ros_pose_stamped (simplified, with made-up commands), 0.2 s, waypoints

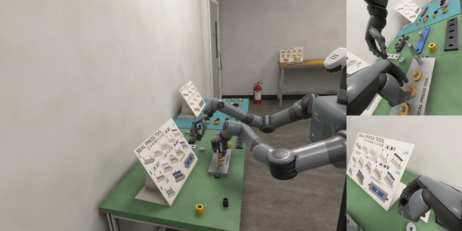R 699 -252 134, -1 47 -88, 100 3 1, 19, tips 17 30 122, 25 66 124, 6 66 124, -13 42 57. L 574 -145 70, -2 -2 -100, -65 76 0, 22, tips 16 -28 123, 25 -66 125, 6 -67 124, -13 -40 62. Base. Camera 604 1029 721, 18 -93 -33, -98 -15 -10
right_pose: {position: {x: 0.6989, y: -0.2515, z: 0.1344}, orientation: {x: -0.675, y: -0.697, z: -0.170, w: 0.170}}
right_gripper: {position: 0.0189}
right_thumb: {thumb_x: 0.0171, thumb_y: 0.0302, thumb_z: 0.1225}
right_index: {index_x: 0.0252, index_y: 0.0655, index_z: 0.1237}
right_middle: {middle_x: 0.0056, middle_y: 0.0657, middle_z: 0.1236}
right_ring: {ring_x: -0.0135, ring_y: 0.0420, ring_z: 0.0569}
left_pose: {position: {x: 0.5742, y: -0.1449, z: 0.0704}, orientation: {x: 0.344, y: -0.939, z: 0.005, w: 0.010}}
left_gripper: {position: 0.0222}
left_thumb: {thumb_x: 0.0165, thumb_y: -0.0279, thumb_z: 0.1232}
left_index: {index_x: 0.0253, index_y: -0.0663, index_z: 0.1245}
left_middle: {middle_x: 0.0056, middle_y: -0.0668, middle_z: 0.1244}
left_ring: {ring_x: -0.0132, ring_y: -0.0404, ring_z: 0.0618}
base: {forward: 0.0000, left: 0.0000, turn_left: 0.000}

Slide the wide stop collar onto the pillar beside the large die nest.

right_pose: {position: {x: 0.6513, y: -0.2490, z: 0.1588}, orientation: {x: -0.658, y: -0.713, z: -0.165, w: 0.179}}
right_gripper: {position: 0.0043}
right_thumb: {thumb_x: 0.0202, thumb_y: 0.0546, thumb_z: 0.1133}
right_index: {index_x: 0.0243, index_y: 0.0525, index_z: 0.1197}
right_middle: {middle_x: 0.0056, middle_y: 0.0540, middle_z: 0.1188}
right_ring: {ring_x: -0.0133, ring_y: 0.0412, ring_z: 0.0576}
left_pose: {position: {x: 0.5660, y: -0.1347, z: 0.1057}, orientation: {x: 0.370, y: -0.929, z: 0.009, w: 0.018}}
left_gripper: {position: 0.0309}
left_thumb: {thumb_x: 0.0165, thumb_y: -0.0219, thumb_z: 0.1231}
left_index: {index_x: 0.0258, index_y: -0.0722, index_z: 0.1244}
left_middle: {middle_x: 0.0056, middle_y: -0.0723, middle_z: 0.1244}
left_ring: {ring_x: -0.0132, ring_y: -0.0400, ring_z: 0.0662}
